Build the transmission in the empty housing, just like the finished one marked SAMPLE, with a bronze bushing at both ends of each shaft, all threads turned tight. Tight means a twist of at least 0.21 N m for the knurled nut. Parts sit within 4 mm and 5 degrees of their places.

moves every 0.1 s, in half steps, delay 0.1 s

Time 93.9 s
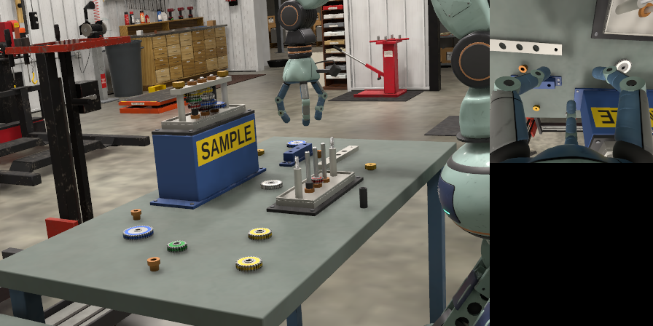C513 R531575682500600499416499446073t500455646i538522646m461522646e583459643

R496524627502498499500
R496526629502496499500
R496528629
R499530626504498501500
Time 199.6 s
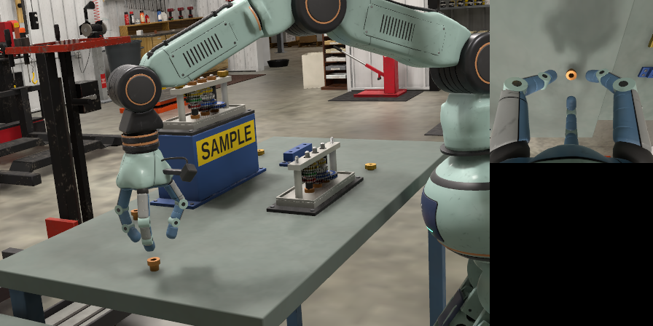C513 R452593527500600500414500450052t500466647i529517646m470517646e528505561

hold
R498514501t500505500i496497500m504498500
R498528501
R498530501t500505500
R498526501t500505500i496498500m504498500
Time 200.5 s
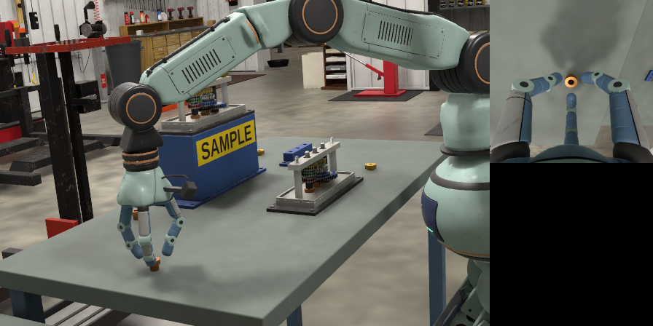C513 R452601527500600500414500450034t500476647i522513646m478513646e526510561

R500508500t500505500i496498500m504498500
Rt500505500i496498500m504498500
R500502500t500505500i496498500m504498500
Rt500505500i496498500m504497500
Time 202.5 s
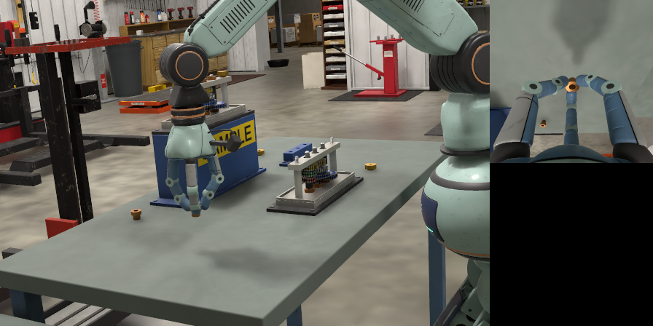C513 R475585554499600500414499449016t500486646i515508646m485509646e543474578

R582470597
R582472597
R583472596
R583472596
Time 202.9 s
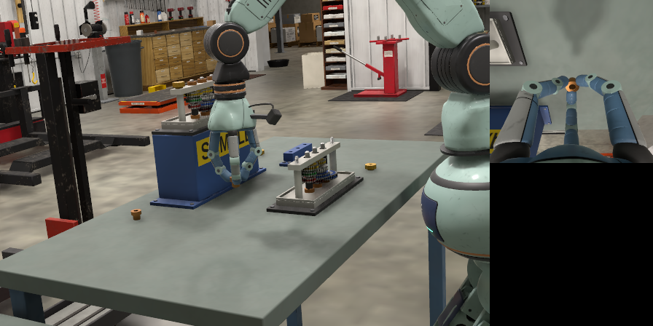C513 R494579575499600499414499449016t500486646i515508646m485509646e558460588

R582474597
R582476597
R579478595
R574480589
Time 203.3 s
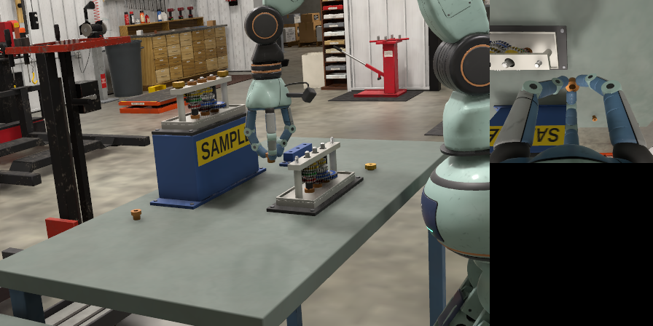C513 R512574596500600499414499449016t500486646i515508646m485509646e575452596

R562482574
R549486558
R533490541502502499500
R518494525
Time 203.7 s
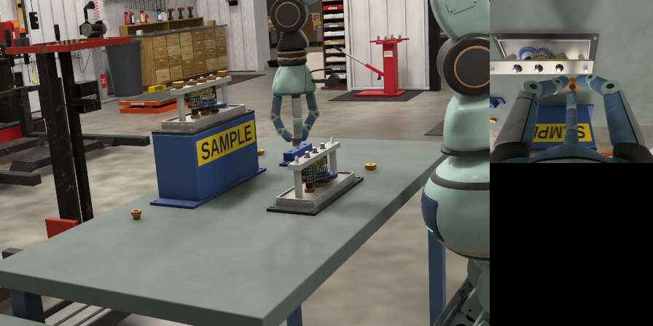C513 R523571608500600499413499450016t500486646i515508646m485509646e585449597

R507498512
R501500502
hold
Ri484493492
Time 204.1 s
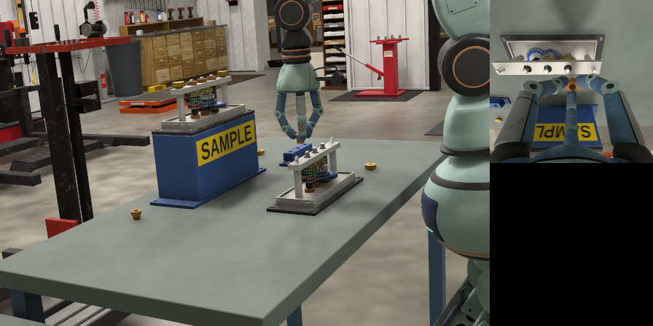C513 R524571610500600500413500450016t500486646i515508646m485509646e586448597

hold
hold
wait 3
R507504504
R515508506
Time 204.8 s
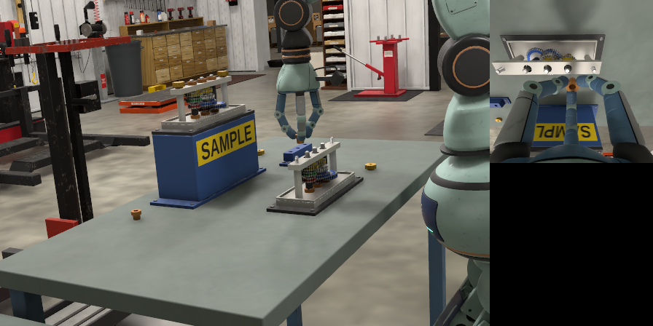C513 R525571610500600500413500450016t500487646i514509646m485509646e586448597

R515514506
R512518503
R506520501i486491492
R502520500
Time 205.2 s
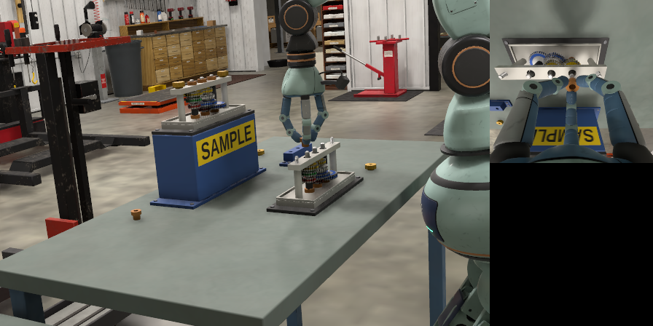C513 R527574611500600500413500450016t500486646i514509646m485509646e585449598

R500518500
R498518500
R499518498
R500516498
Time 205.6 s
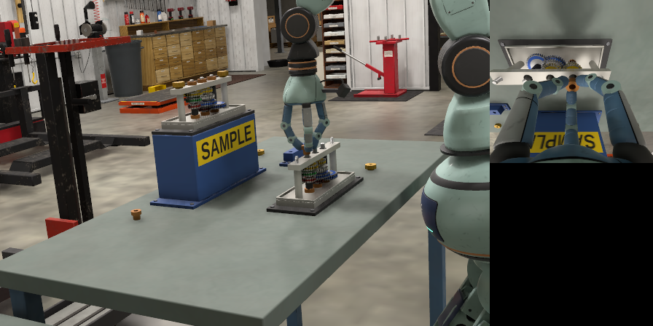C513 R527578611500600500413500450016t500486646i514508646m485509646e581450598

R500512500
R500514500
hold
hold
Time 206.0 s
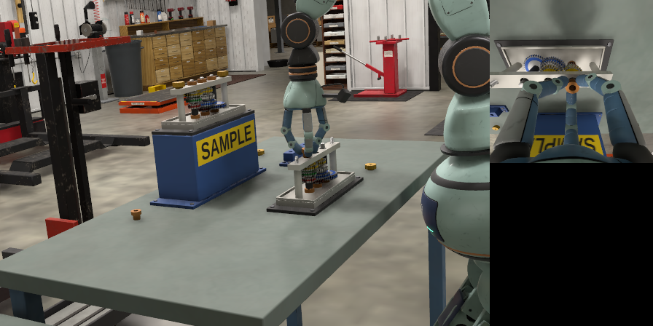C513 R527580611500600500413500450016t500486646i514508646m485508645e580450599

hold
R500498500
R500492500
R500484500
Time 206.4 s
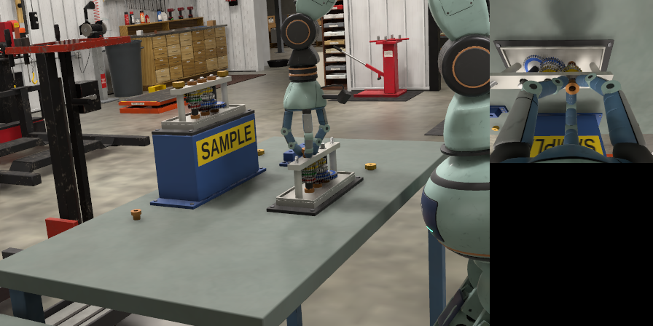C513 R527580611500600500413500450016t500486646i514508646m485509646e580450599

R500476500
R500474500
R500476502
R497478505
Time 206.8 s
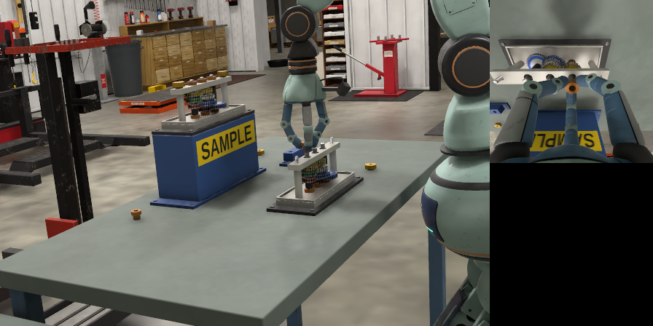C513 R527575611500600500413500450016t500486646i514508646m485509646e585449598

R494480507
R494486507
R495490505
hold
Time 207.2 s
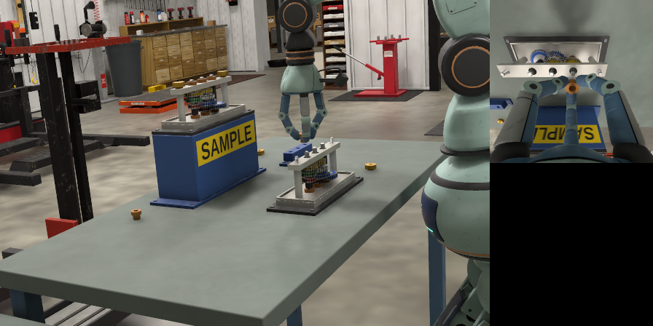C513 R526572612500600500413500450016t500486646i514508646m485509646e586448598

hold
Ri485493492m516493492
hold
hold
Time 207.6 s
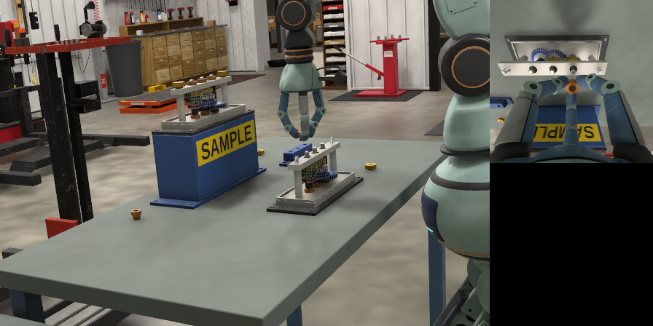C513 R526571612500600500413500450016t500486646i514509646m485509646e586448598

hold
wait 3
R505504497
R508510492
R508514492
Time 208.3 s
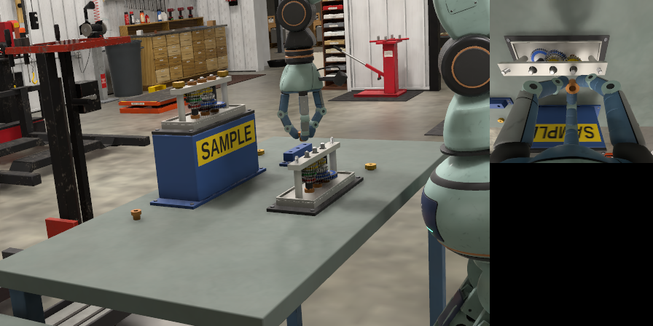C513 R527572612500600500413500450016t500487646i514509646m485509646e586448597

R505518495
R502518499
R500516498
R500514500m515491491
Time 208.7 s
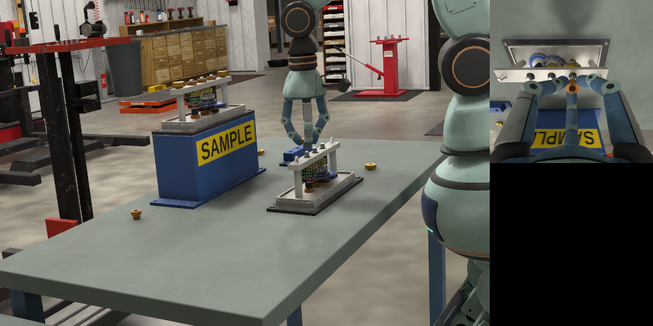C513 R528575611500600500413500450016t500487646i514509646m485509646e584449598

R500512500
R500508500
hold
hold
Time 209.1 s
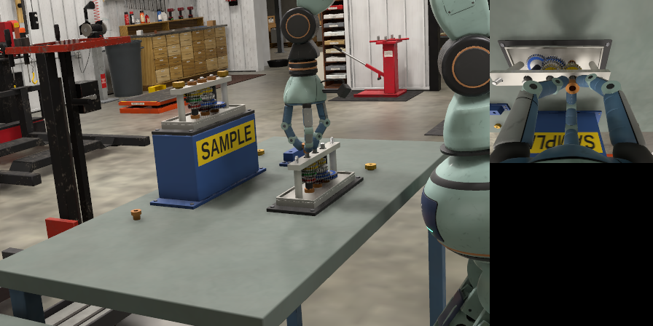C513 R528578611500600500413500450016t500486646i514509646m485509646e582449598

hold
R500504500
R500508500
R500512498
R500512498
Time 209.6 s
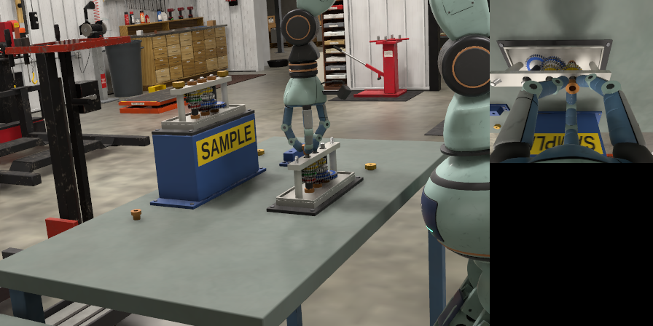C513 R528579611500600500413500450016t500486646i514509646m485509646e581450598

R500510500
R500508500
hold
hold
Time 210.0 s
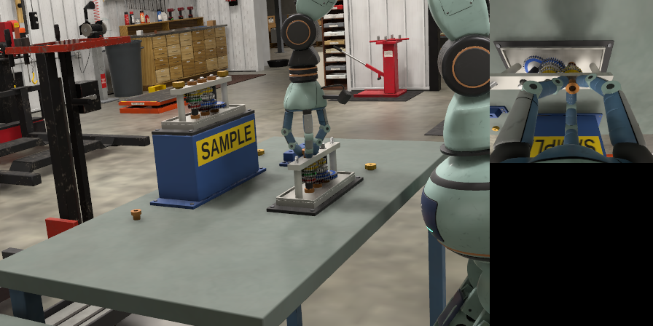C513 R528581610500600500413500450016t500487646i514509646m485509646e580450599

hold
Rt500506497i493496496m508496496
R500498500t500499500i499500500m501500500
R500490500t500498500i502501500m498501500
R500482500t500496500i503502500m497502500
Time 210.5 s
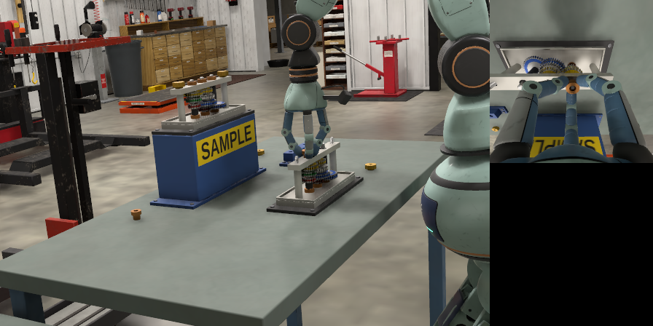C513 R528581610500600500413500450018t500485646i515510646m484510646e580450599

R501468502t500488500i509505500m491505500
R502458509t500488500i509505500m491505500
R505462530500504500500i506503500m495503500
R507474553500510500500
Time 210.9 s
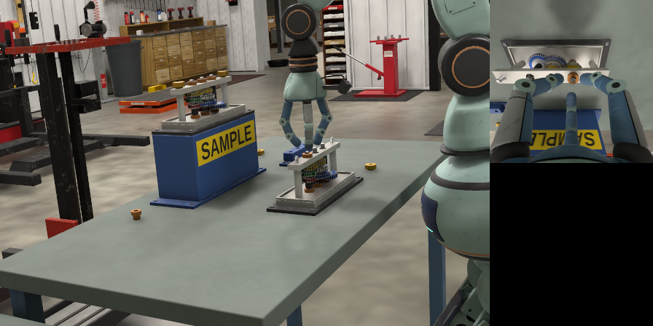C513 R528573612500600500413500450038t500474646i523514646m476514646e587448598

R509488579500518500500
R514498600500526500500i500500501
R515506611500532500500
R517510618502536499500
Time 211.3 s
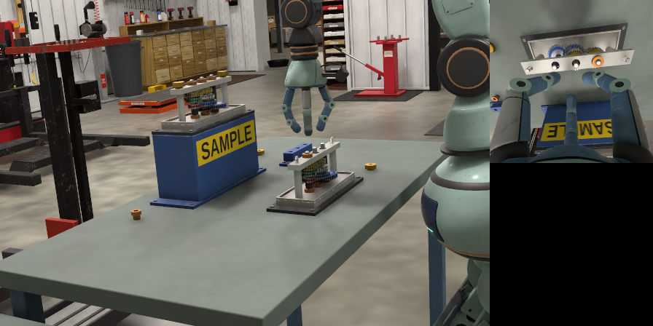C513 R531571630500600499406499465041t500472646i524515647m475514646e585449601

R517516618502540499500
R516518616502542500500
R516520614502542499500
R517524612502542499500
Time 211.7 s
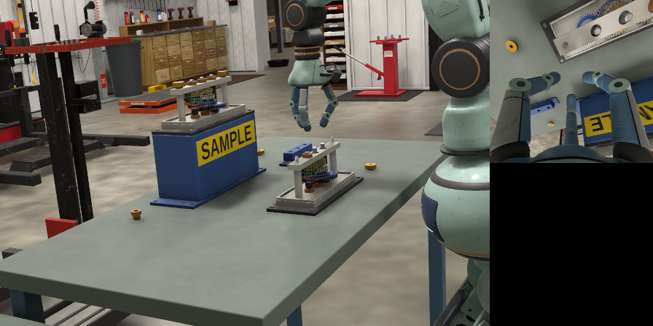C513 R534574655499600499400499494041t500472646i524514647m475514646e578453613

R514526613502542499500
R516528616502542500500
R516532614502540500500
R516536614502538499500
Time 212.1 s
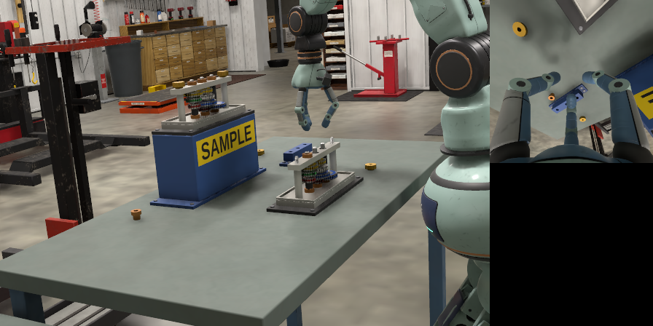C513 R538579679500600499403500525040t500472646i524514647m475514646e572460628

R516540607502532499500
R515542597502524500500
R511540577504518501500
R508536558504512499500
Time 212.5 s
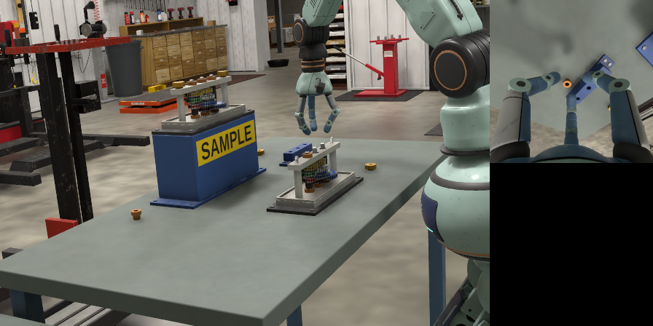C513 R541588701500600499411500545040t500472646i524514647m475514646e570470644

R504528534502506499500
R500520516
R499510506
hold
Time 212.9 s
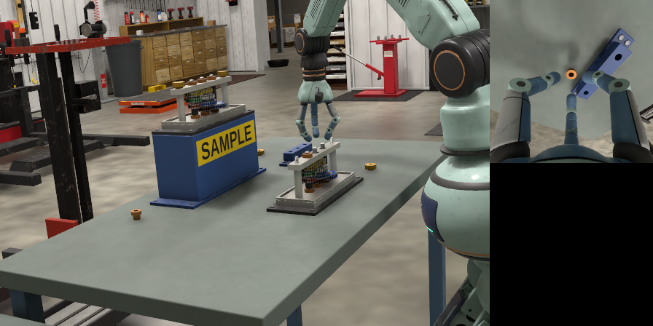C513 R542593708500600500413501549040t500472646i524514647m475514646e568474648

hold
hold
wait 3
R502522500t500504501i495497500m503498501
R502542500
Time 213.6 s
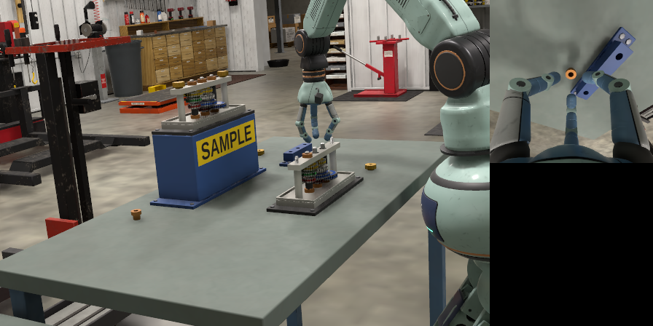C513 R542593708500600500413500549040t500472646i524514647m475514646e568475649

R502544500500502500500t500504500i495497499m504498500
R500532500t500506500i495497500m505497500
R500520500i495497500m505497500
R500512500t500505500i496497500m505497500
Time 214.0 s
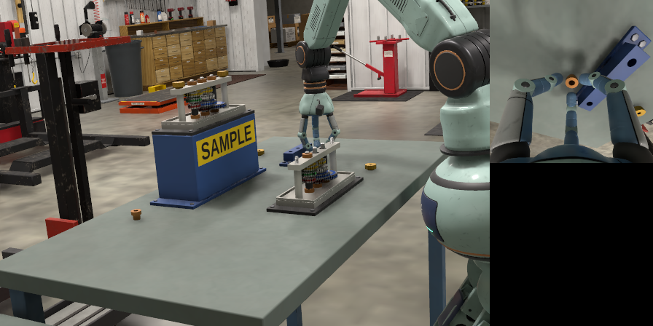C513 R542602708500600500413500549028t500479647i518511647m480512647e566479652

Rt500505500i495497500m505497500
R500502500t500505500i495497500m505497500
Rt500501499i499499499m501499499
Rt500505497i493496496m507496496
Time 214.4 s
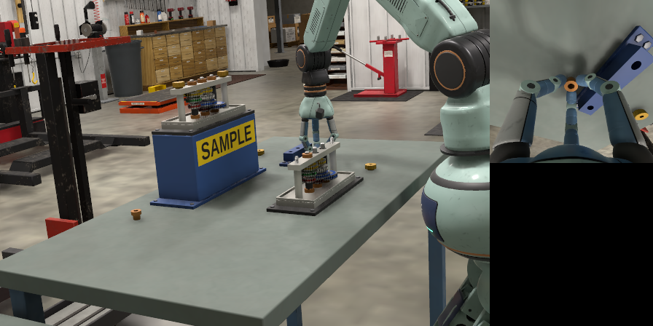C513 R542603708500600500413500549019t500483647i514508648m484509648e566479652

Rt500510495i487492492m513492492
Rt500513493i483490490m517490490
Rt500513494i484491491m516491491
Ri485491491
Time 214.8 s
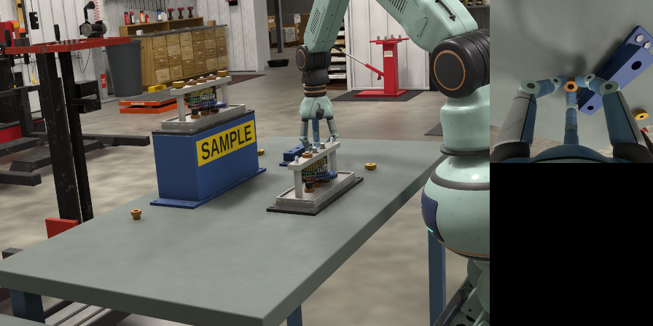C513 R542603708500600500413500549016t500484646i513508646m485508646e566479652

R500492500t500508497i490493495m511495495
R500480498
R499466489500496500500i490493494
R497454472500492500500
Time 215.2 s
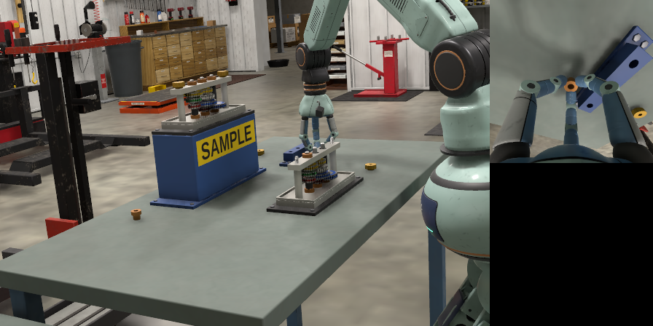C513 R542600708500600500413500549017t500483646i513508646m485508646e567476650

R494452445500486500500
R489456421500478500500
R487458404500468500500t500509496i489493494m512494494
R487460396498460500500t500510495i488492493m513493493
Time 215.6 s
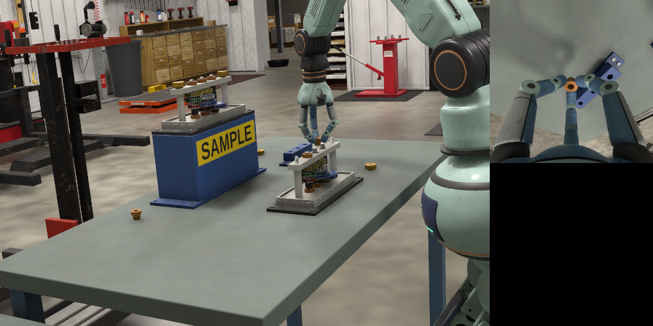C513 R541590694500600501407500537017t500483646i513508646m485508646e569466637

R487466398498458500500t500511494i487491492m515493492
R488470402498458500500t500513494i485490491m516492491
R489472406498456500500t500512494
R488474408498456500500
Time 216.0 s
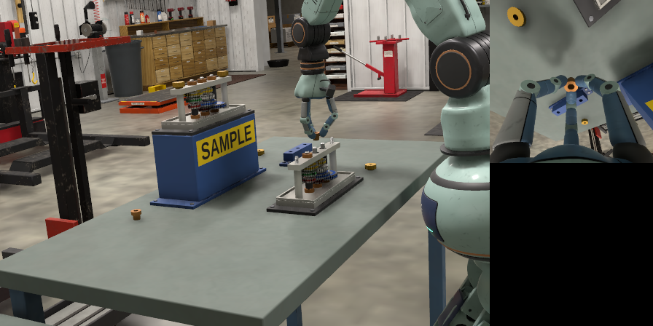C513 R538583672500600501400500506016t500484646i513508646m485508646e573457621

R488474408498458500500
R488474408498458500500
R487474406498456500500
R488476402498456500500
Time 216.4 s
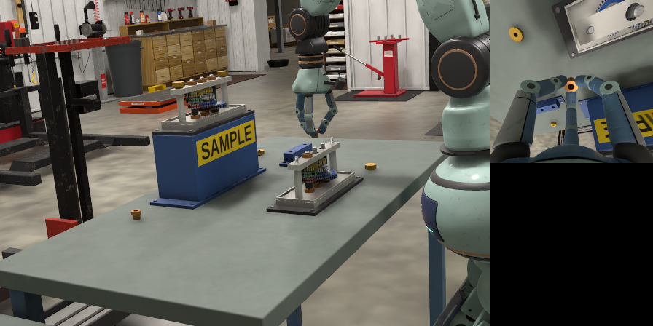C513 R535577653500600501403500474016t500484646i513508646m485508646e579452609

R489476398498460500500
R488478400498464500500
R488482417498472501500
R490486433498480501500
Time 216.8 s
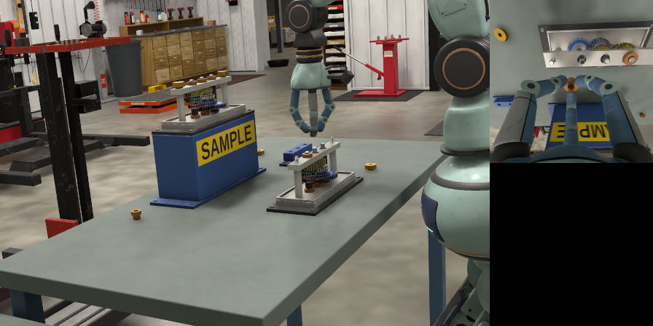C513 R533573631500600501415501447016t500484646i513508646m485508646e587448600

R493490455498490500500
R497494472498494500500
R497498487t500510495i488491492m513493493
Rt500508496i490493494m511494495
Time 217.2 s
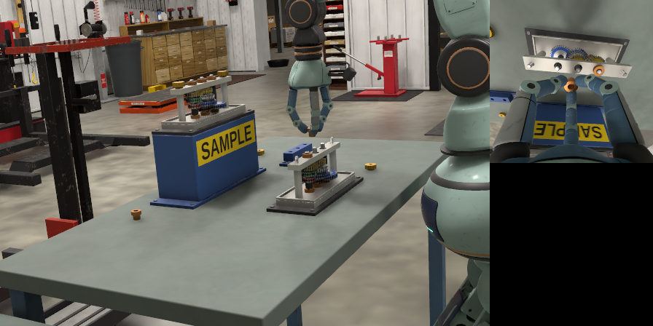C513 R532571622500600501419500441016t500484646i513508646m485508646e589448598

hold
hold
hold
hold
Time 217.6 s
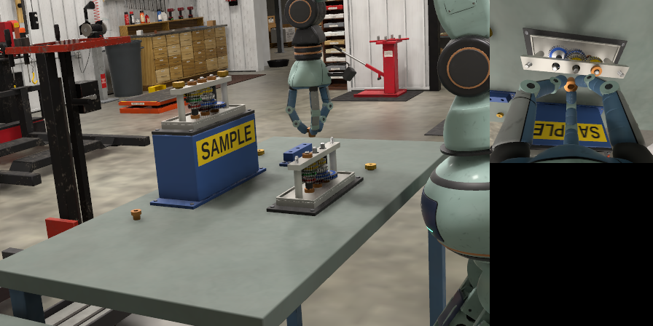C513 R532571622500600500419500441017t500484646i513508646m485508646e589448598

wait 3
R502502492
R504508484
R504514484
R503518488
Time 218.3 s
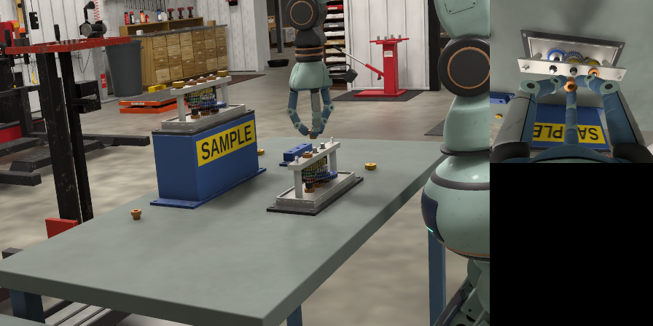C513 R532572620500600500419500441017t500484646i513508646m485508646e588448598

R501518494
R500518498
R500518500
R500518500
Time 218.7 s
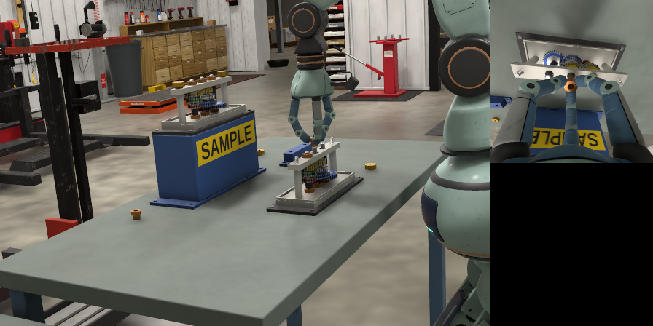C513 R532576619500600500419500441017t500484646i513508646m485508646e585449599

R500518498
R500516498
R500514500
R500510500
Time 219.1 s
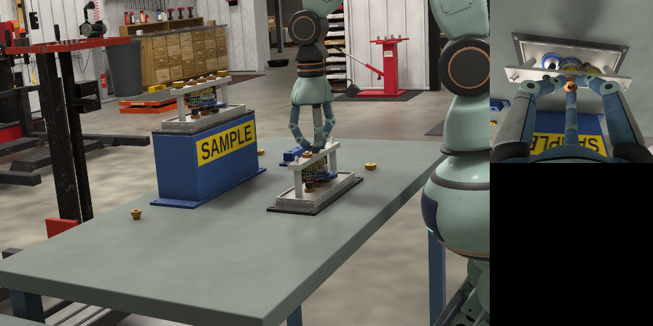C513 R532580619500600500419500441017t500484646i513508646m485508646e582449600

R500506500
hold
hold
hold
Rt500504498i495496497m506497497
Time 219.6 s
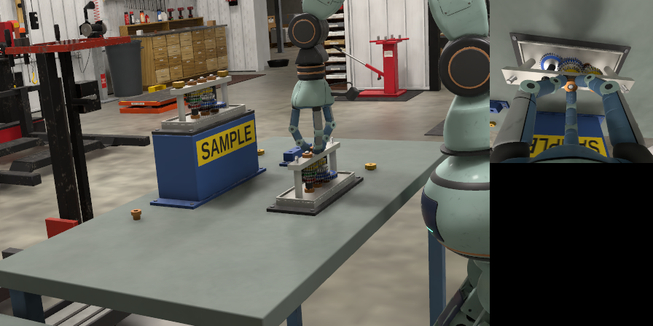C513 R532581619500600500419500441017t500484646i513508646m485508646e582450600

R500496500t500500499i499500500m501500500
R500490500t500498500i502501500m498501500
R500482500t500496500i503502500m496502500
R499468498t500490500i510506499m491505499
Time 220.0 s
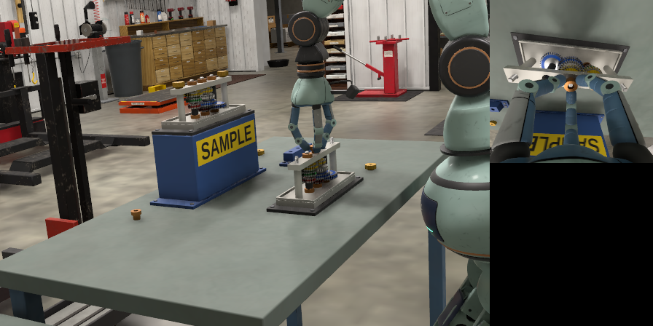C513 R532579619500600500419500441022t500481646i515509646m483510646e584449600

R492456492i510506500m492505500
R471460478i507504500m495503500
R447472466t500498501
R425486454
